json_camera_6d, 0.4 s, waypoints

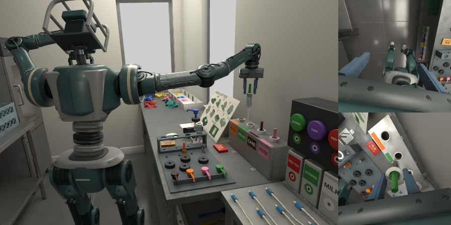R 419 -109 1141, 4 96 28, 99 1 -16, 37. L -497 -231 1264, 5 96 28, 100 -3 -9, 110. Base. Camera 595, -5 -96 -28
{"right": {"position": [0.419, -0.109, 1.141], "rotation": [0.162, -0.285, 0.945, 0.986, 0.012, -0.165], "gripper": 0.037}, "left": {"position": [-0.497, -0.231, 1.264], "rotation": [0.076, -0.282, 0.956, 0.996, -0.026, -0.087], "gripper": 0.110}, "base": [0.000, 0.000, 0.000]}

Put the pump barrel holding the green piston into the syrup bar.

{"right": {"position": [0.432, -0.108, 1.134], "rotation": [0.161, -0.284, 0.945, 0.986, 0.005, -0.167], "gripper": 0.037}, "left": {"position": [-0.497, -0.231, 1.265], "rotation": [0.076, -0.282, 0.956, 0.996, -0.026, -0.087], "gripper": 0.110}, "base": [0.000, 0.000, 0.000]}
